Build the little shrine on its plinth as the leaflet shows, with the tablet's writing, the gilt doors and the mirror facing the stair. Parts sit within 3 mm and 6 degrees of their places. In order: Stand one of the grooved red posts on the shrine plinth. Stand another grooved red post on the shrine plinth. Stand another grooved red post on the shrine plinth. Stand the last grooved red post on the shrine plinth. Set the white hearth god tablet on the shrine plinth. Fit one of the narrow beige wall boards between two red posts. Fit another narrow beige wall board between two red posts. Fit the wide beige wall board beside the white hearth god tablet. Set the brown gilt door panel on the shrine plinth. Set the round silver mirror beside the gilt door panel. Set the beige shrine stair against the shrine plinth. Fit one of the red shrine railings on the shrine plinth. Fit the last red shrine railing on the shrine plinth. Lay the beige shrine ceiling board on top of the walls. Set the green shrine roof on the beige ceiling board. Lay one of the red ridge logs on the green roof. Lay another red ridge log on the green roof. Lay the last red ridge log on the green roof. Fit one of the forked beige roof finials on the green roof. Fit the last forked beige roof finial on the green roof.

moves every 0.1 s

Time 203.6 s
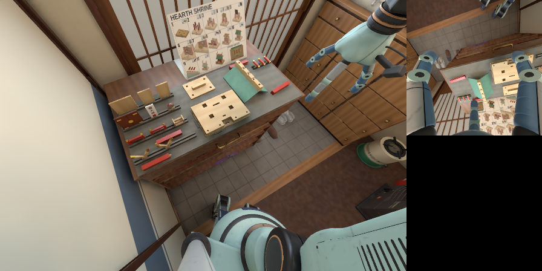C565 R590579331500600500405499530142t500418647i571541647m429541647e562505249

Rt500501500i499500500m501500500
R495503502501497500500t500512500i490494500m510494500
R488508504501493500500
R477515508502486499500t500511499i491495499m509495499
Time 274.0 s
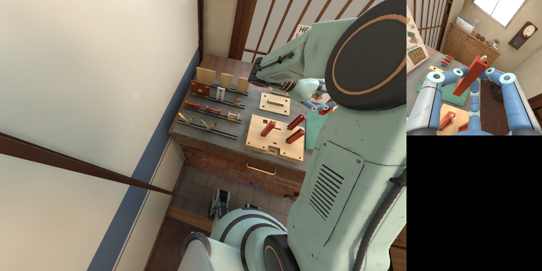C565 R608595327594515471471501404019t500478646i513508645m487509645e553524283

B498537500
B499537500
B499536500
B499534500
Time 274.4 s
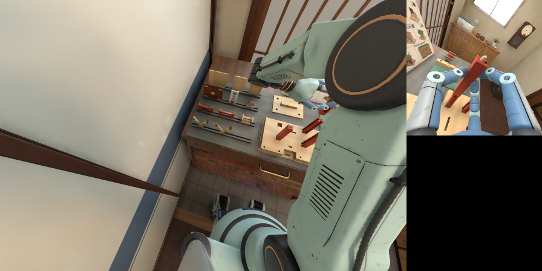C565 R608594327594515471471500404019t500478646i513508645m487509645e554524283

B498533500
B498530500
B499527500
B500524500
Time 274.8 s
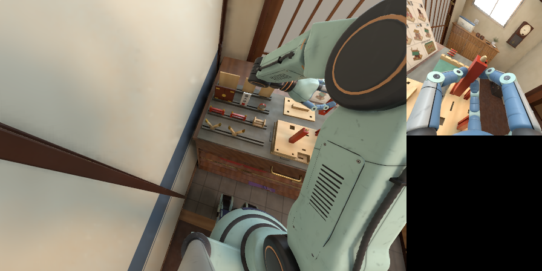C565 R608594327594515471471501404019t500478646i513508645m487509645e554524283

B500521500
B499516499
B499512499
B499507500
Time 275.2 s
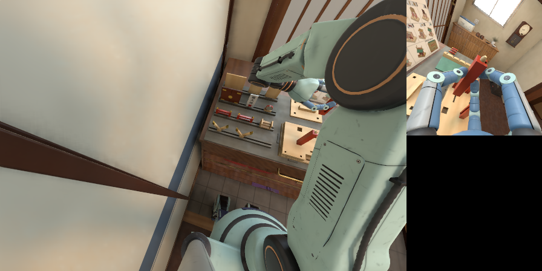C565 R608594327594515471471501404019t500478646i513508645m487509645e554524283

hold
hold
R501502500
R501510500
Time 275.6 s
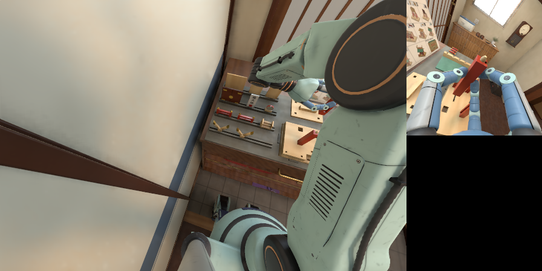C565 R608595327594515471471501404019t500478646i513508645m487509645e553524283

R501520500
R502532500
R503541500
R503544499500501500500
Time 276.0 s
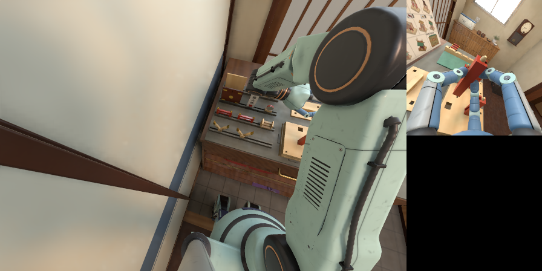C565 R609608327594515471470500404019t500478646i513508645m487509645e554531290

R503543499
R503536500
R502526500500500501500
R501513499
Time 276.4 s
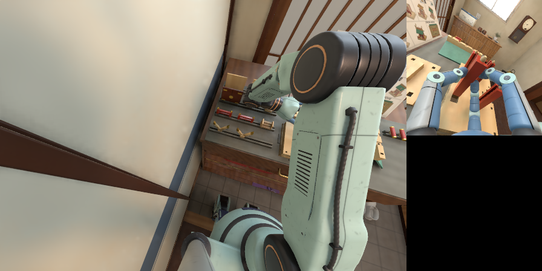C565 R610623327594515470469500405019t500478646i513508645m487509645e554541298

R500504499
hold
hold
hold
R500501500500500501500
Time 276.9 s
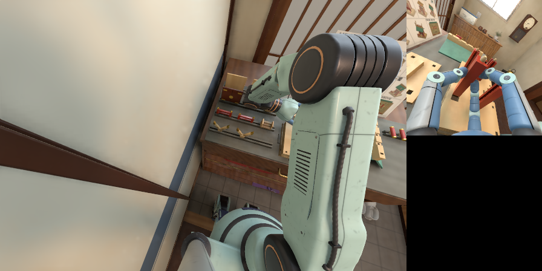C565 R610624327594515470469500405019t500478646i513508645m487509645e554541298

R500502499501499503500
R500502498501499504500
R499502498502498504500
R500502499502498504500
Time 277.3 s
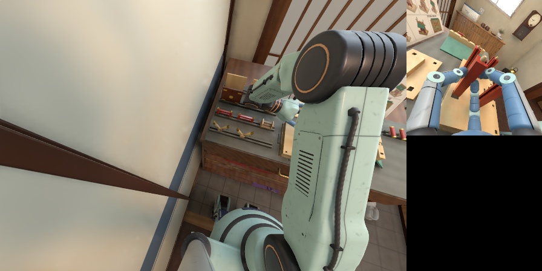C565 R610626326594521472471500404019t500478646i513508645m487509645e554539296

R500502499501499503500
R500504499501500502500
R500507500
R500509500
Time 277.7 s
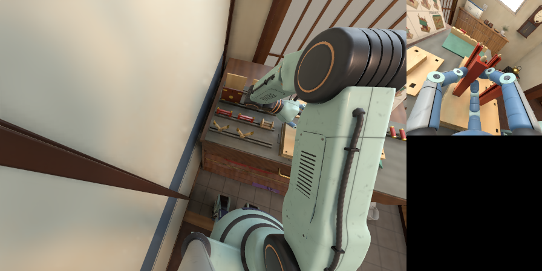C565 R610628326593524473472501404019t500478646i513508645m487509645e555539296

R500510500
R500510500
R500510500
R500506500
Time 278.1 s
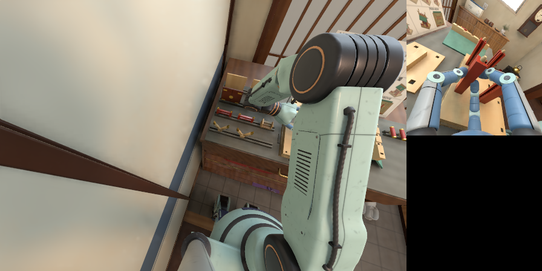C565 R610632326593524473472501404019t500478646i513508645m487509645e555542298

hold
R500501500
hold
Rt500511496i497495498m501496499
Rt500504499i499498500m500498500
Rt500499500i501500500m499500500
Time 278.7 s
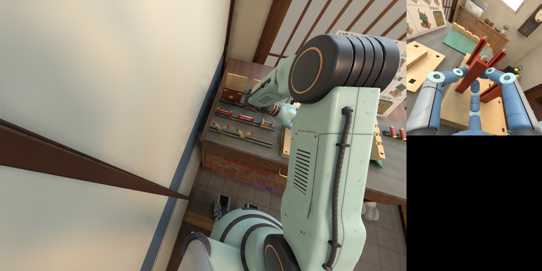C565 R610632326593524473472501404020t500477647i513509645m488510645e555542298

R500500500t500497500i503501500m497501500
Rt500495500i505502500m494502500
Rt500491500i512506501m487505501
Rt500493499
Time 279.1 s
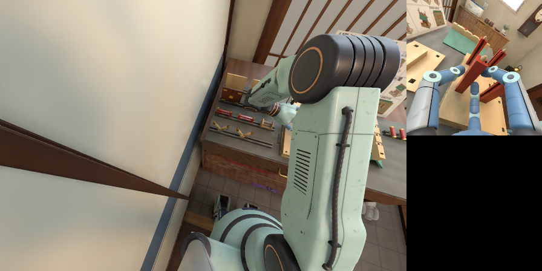C565 R610632326593524473472501404036t500470647i521512645m480512645e555542298

Rt500498500m492504501
Ri503502501
Rm499501501
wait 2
R499499501
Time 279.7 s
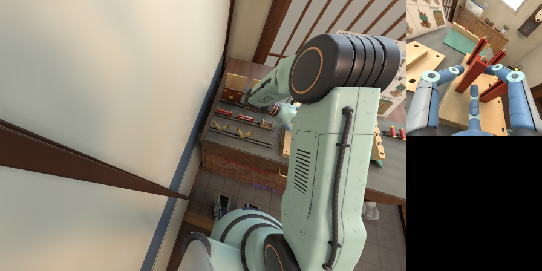C565 R610632326593524473472501404044t500470647i526515647m474515647e555542298

R493495503
R487491504
R483489505i501500500
R483490505
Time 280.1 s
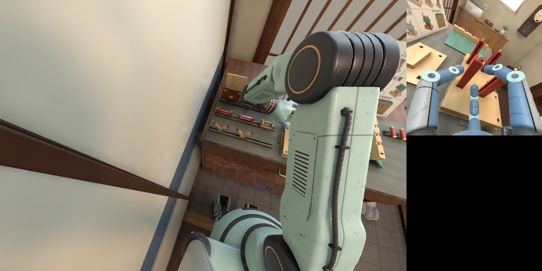C565 R604628328593524473472501404044t500470647i526515647m474515647e552540297

R489494503
hold
hold
hold
R498500502504502500500t500505500i495497500m504497500
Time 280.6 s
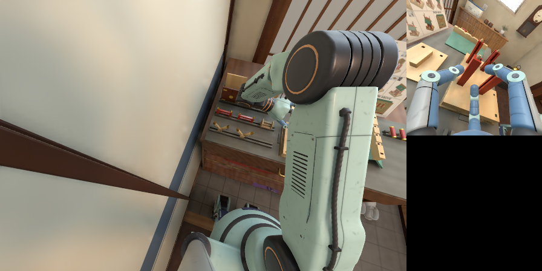C565 R602627328593524473472501404044t500470647i527515647m474515647e550540297

R496499505509505501500
R492498508516509502500t500505500m504497500
R490498510522513502500t500505500i495497500m505497500
R488498511524515502500t500504499i495497498m505497498
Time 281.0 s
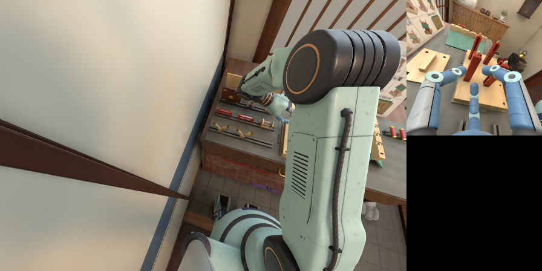C565 R599627331589533468460521411033t500476647i521512647m479512647e550539296

R488497511524516502500t500502500i497499500m502499500
R488497511524517502500t500506498i493496497m507496497
R488498511524517502500t500499500i501501500m499501500
R488498512523518501500t500499501i501500501m499501501
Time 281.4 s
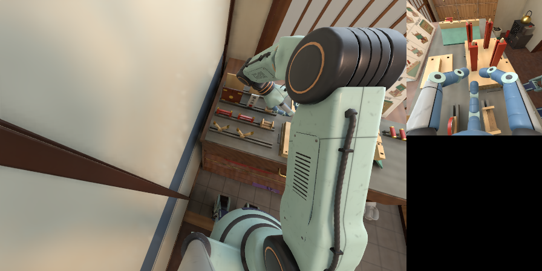C565 R593626336579548461439548437021t500481646i516509645m484509645e551538295

R489498511523518501500
R489498511522518501500
R489497511522520501500
R489498511521520501500
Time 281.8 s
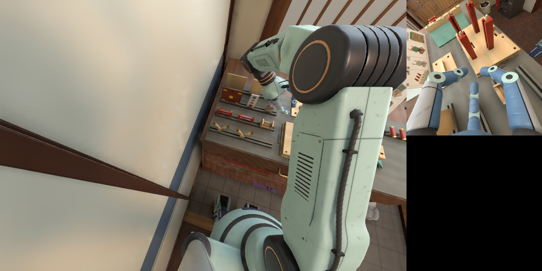C565 R588626341566563459426563476028t500478647i519511647m481511647e552537295

R488498511521521501500
R488498510520521501500
R489498510519521501500
R489498510519522501500
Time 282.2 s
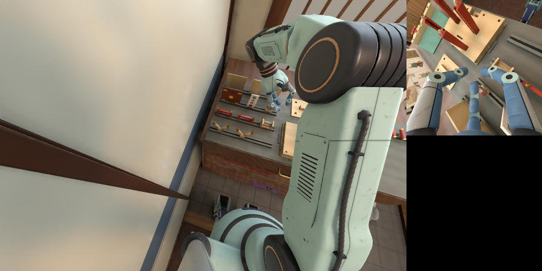C565 R582625346553576462425563520028t500478647i519510647m481511647e553535293

R489497510518523501500
R489498510518523502500
R489498510518524502500
R488498510517524503500
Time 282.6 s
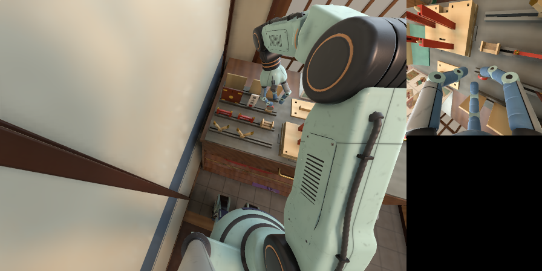C565 R576625350538586467438550561028t500478647i519510647m481511647e554533292

R488498510515524503500
R489498510515525503500
R489499510515525503500
R489499509514525504500
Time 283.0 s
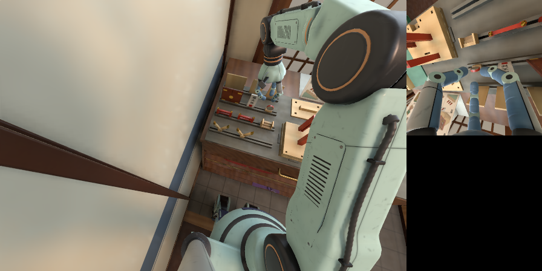C565 R571624355524594477465531588028t500478647i519510647m481511647e556531289

R489499509513525505500
R489500510513525505500
R488502510513526506500
R489503509512526506500
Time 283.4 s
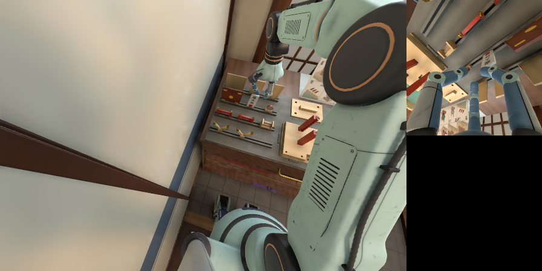C565 R565624360510599489501511599028t500478647i519510647m481511647e557528286

R490502509510524506500
R491502507508519506500
R494501505505513504500
R497501502503506502500
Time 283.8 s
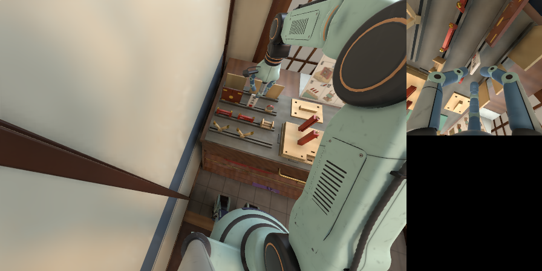C565 R561625363501600499530501596028t500478647i519510647m481511647e558526284

hold
hold
hold
hold
R499507501
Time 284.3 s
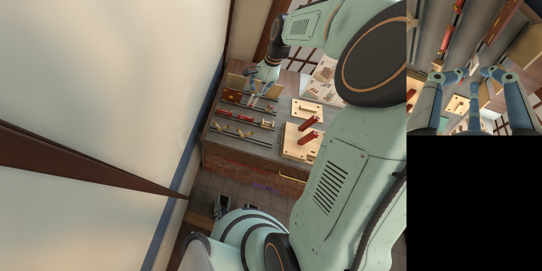C565 R561625363500600500531500595028t500478647i519510647m481511647e558525284

R499514501500500501500
R499516501
R500513500
R500508499
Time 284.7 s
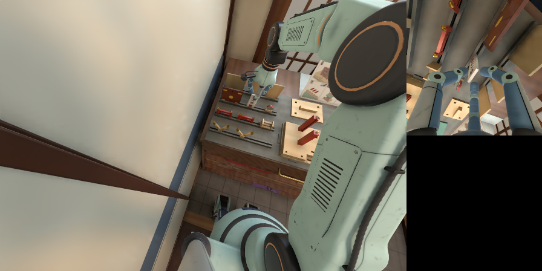C565 R561631364499600500531500595028t500478647i519510647m481511647e558528286

hold
hold
hold
Rt500506500i495497500m505497500
hold
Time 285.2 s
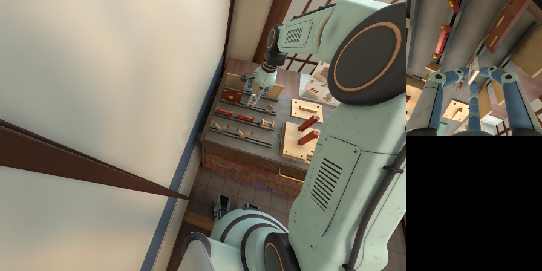C565 R561632363499600500531500595023t500481647i517509647m483510647e558528286

Rt500506500i495497500m505497500
Rt500506500i495497500m505497500
Rt500506500i495497500m505497500
Rt500506500i495497500m505497500
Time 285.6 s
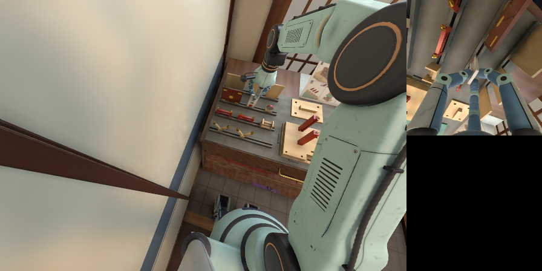C565 R561632363499600500531500595011t500487648i511507647m488507647e558528286

Rt500501499i499499499m505497499
Rm506496499
Rm506496499
Rt500503499i498498499m501498499
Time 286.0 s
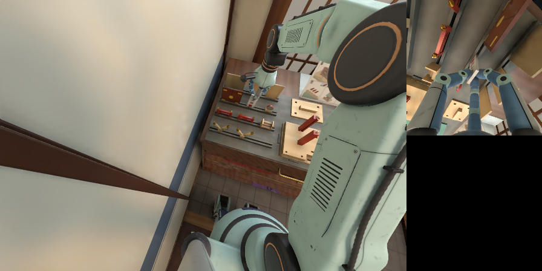C565 R561632363499600500531500595007t500486647i511506647m493505647e558528286

Rt500510496i490494495m507495495
Rt500516492i483490490m513491489
Rt500519490i481488487m518488486
Ri485488489m516487487
hold
Rt500517491
Rm515487488
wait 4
Rt500517490i487487489m515486488
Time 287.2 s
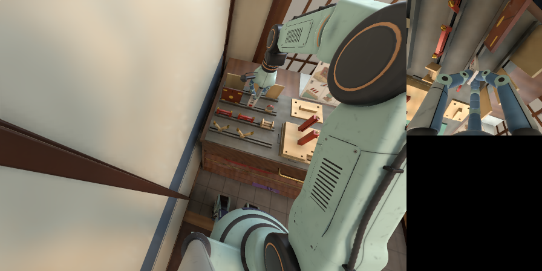C565 R561632363499600500531500595002t500489647i506505645m495505645e558528286

R500496500
R500489500
R506481496i484489488m517489487
R518475488
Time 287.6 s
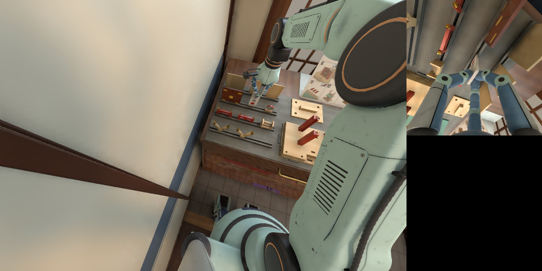C565 R563626362499600500531500595002t500489647i506505645m495505645e559526284

R528471480
R533469476499500500500
R536470474498500499500
R538472474498500499500
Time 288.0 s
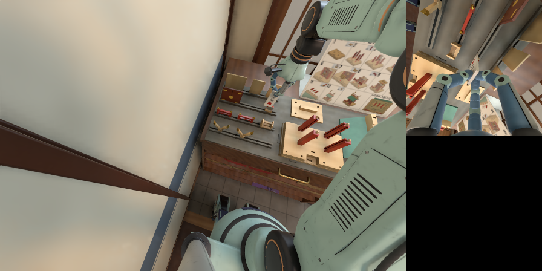C565 R578613352500600499531501595001t500489647i506505645m495505645e563518274

R539474473498500500500
R539475472498500500500
R539475473
R539474473498500500500
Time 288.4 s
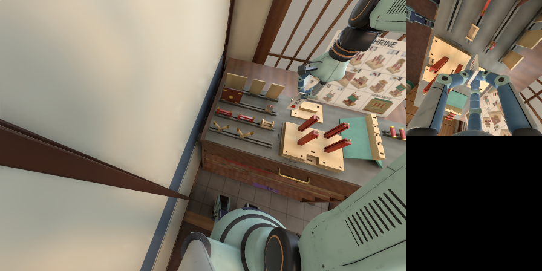C565 R595602340499600498530502595001t500489647i506505645m495505645e567512264

R539475473
R540477472498500500500
R540485472
R541497471
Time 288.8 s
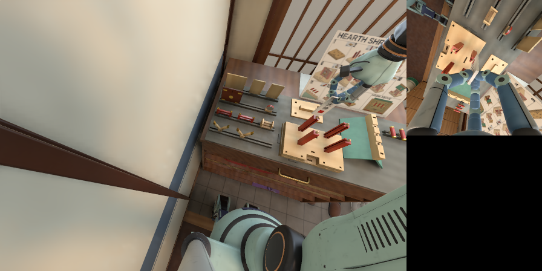C565 R613594327498600496530504595001t500489647i506505645m495505645e570509257

R536515475498500500500
R524535484
R514548491
R509551494t500517491
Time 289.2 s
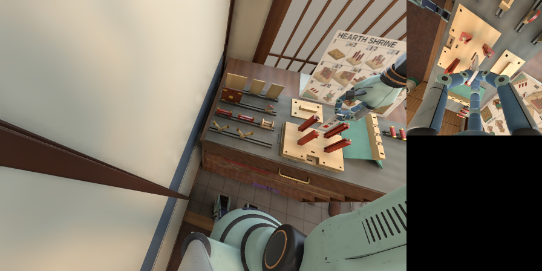C565 R622610320498600495530506595001t500489647i506505645m495505645e575511259

R506544495
R504532497
R502518499
R500507499
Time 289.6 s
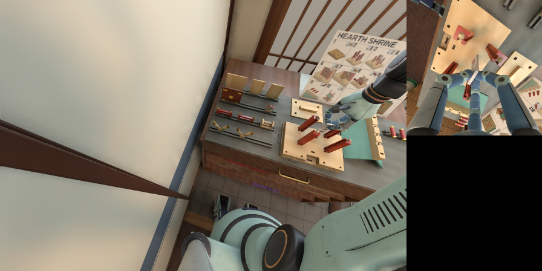C565 R624622319498600494530506595001t500489647i506505645m495505645e579515263

hold
hold
hold
hold
R501502500500502500500
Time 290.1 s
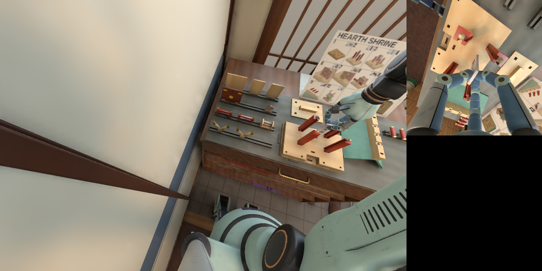C565 R624622319498600495530506595001t500489647i506505645m495505645e579515263

R502503500501503499500
R502504500
R500505500
R500507500
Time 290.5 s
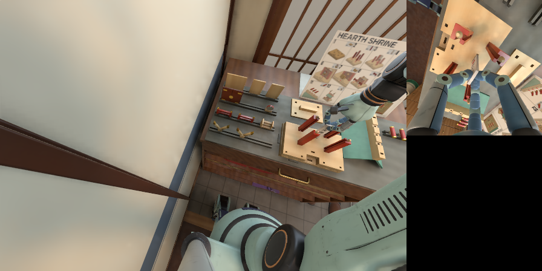C565 R625624319499600496533504594001t500489647i506505645m495505645e579515263

R500507500
R500506500
R500506500
hold
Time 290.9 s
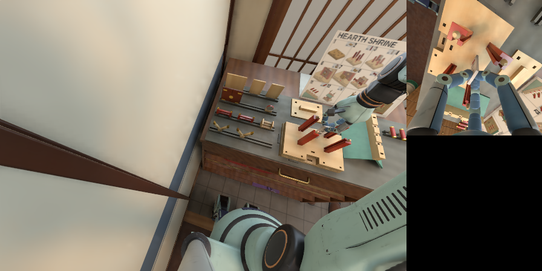C565 R625626319499600496533504594001t500489647i506505645m495505645e580516264

hold
R500500500
hold
Rt500513493i488492491m513491491
Rt500504498i496497497m504497497
Rt500499500i501500500m499501500
Rt500497500i503501500m497501500
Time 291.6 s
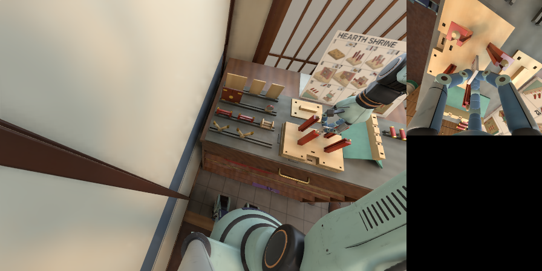C565 R625627319499600496533504594004t500487647i507506645m494506646e580516264

Rt500495500i504502500m496502500
Rt500490499i509504500m490505500
Ri509504501m489504501
Rt500496500
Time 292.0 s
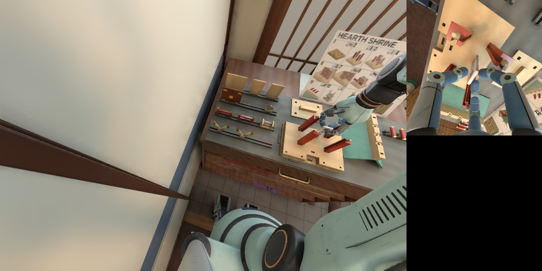C565 R625627319499600496533504594023t500477646i516510645m485510646e580516264

Ri504502501
hold
hold
R500499500i501500501
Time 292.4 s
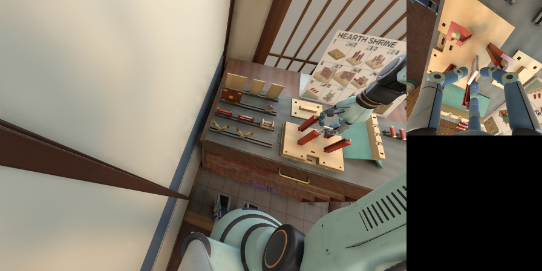C565 R625627319499600496533504594026t500478647i518511646m482511646e580516264

hold
hold
R500498500
R500492501
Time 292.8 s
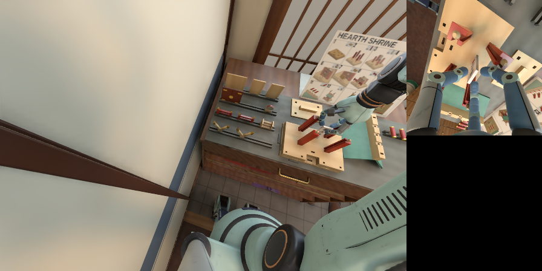C565 R625626319499600496533504594027t500478647i519511647m482511646e580516264

R499484502
R494473510
R488466521
R480478533500499500500
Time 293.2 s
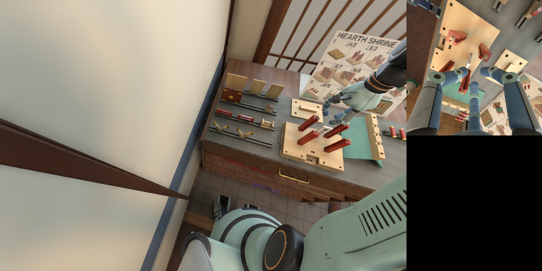C565 R621614326499600496533504594027t500478647i519511647m482511646e577514263

R475494542501499500500
R474505546
R474509546501499500500
R473511546502499500500
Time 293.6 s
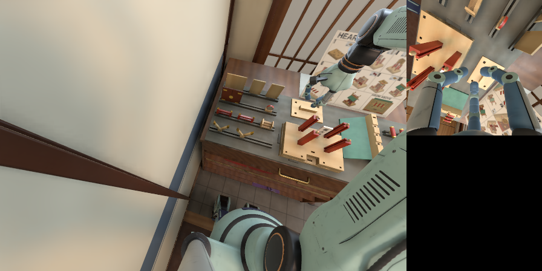C565 R609616346500600496531504595027t500478647i519511647m482511646e576520273

R474510545
R474510545502500500500
R473511546
R474511545502499500500
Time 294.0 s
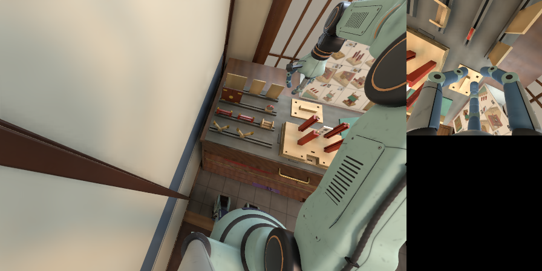C565 R597621365500600498531502595027t500478647i519511647m482511646e573530285

R475511543
R481510532502500500500
R488508521
R495504510
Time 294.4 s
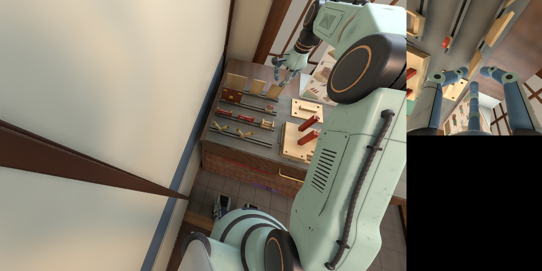C565 R590624378500600499531501595027t500478647i519511647m482511646e571540295

hold
R500500500
hold
hold
R500508500
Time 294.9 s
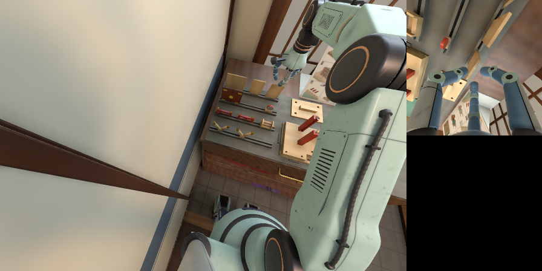C565 R590624378500600500531500595027t500478647i519511647m482511646e571541295

R501515500501500501500
R501517500
R500514500
R499508500
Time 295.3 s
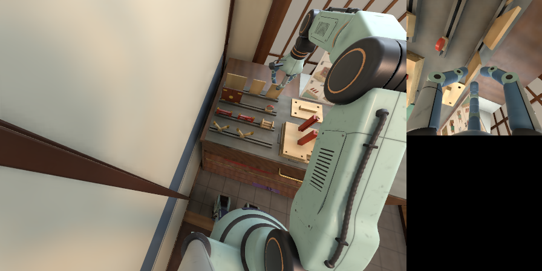C565 R590631378499600501531500595027t500478647i519511647m482511646e571543296

hold
hold
Rt500506500i495497500m504497500
hold
Rt500506500i495497500
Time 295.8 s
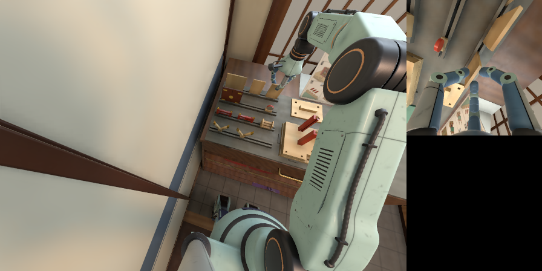C565 R590631378499600501531500595020t500482647i516509647m484509647e571543296

Rt500506500i495497500m504498500
Rt500506500i495497500m504498500
Rt500506499i495497499m504498500
Rt500501499i499499499m505497500
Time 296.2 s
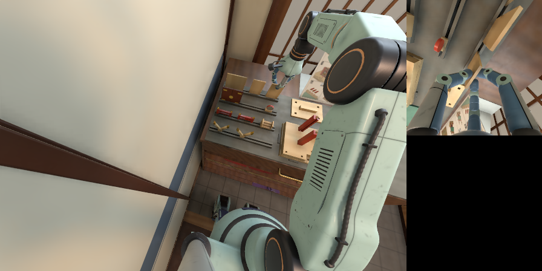C565 R590631378499600501531500595010t500488647i511507648m488507647e571543296

Rm505497500
Rm505496499
Rt500505498i495497498m504497498
Rt500512495i487492493m510493493
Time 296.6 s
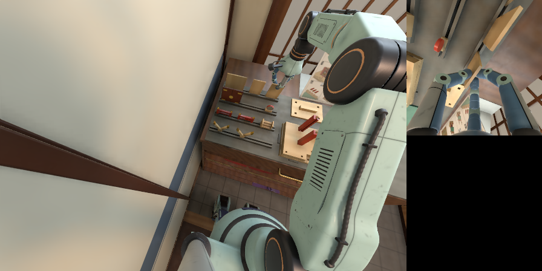C565 R590631378499600501531500595008t500487647i511507647m492506647e571543296

Rt500517491i481489488m516490488
Rt500518490i484488488m516488487
Ri486488489
hold
Rt500516491i487488490m514488489
Rm514487489
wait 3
R500499500t500517491i488487490
